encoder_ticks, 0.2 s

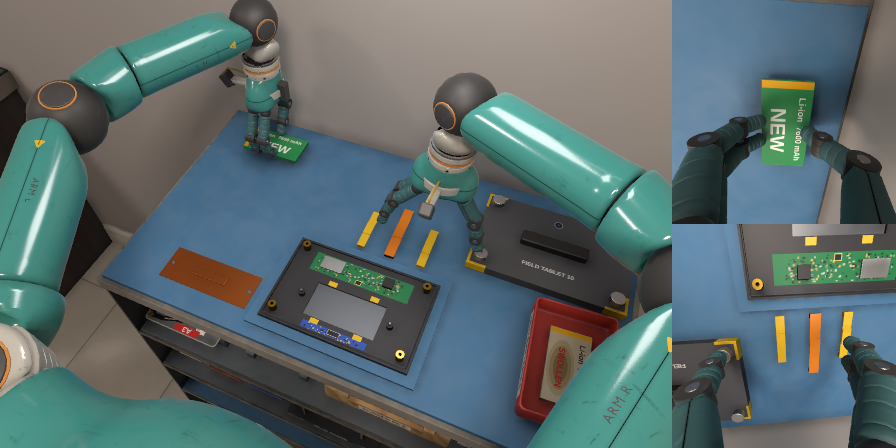R joints 130 54 -87 88 109 -84 -29, 550 -79 71, -1 6 -100, 1 100 6, 126, tips 0 -74 146, 12 73 147, -12 73 147. L joints 122 56 -88 58 -76 89 27, 661 253 41, 0 -1 -100, 100 0 0, 37, tips 0 27 145, 12 -27 146, -12 -27 146. Torso joints 356. Base. Camera 64 -163 700, 55 27 -79, 41 -91 -4
3525,2657,1057,3047,3289,1087,1722,126,0,-74,146,12,73,147,-12,73,147,3435,2690,1047,2704,1184,3057,2356,37,0,27,145,12,-27,146,-12,-27,146,356,0,0,2048

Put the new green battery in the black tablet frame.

3529,2647,1054,3037,3289,1076,1723,115,0,-62,146,12,63,147,-12,62,147,3434,2691,1047,2706,1184,3055,2357,22,0,21,144,12,-22,145,-12,-22,145,356,0,0,2048
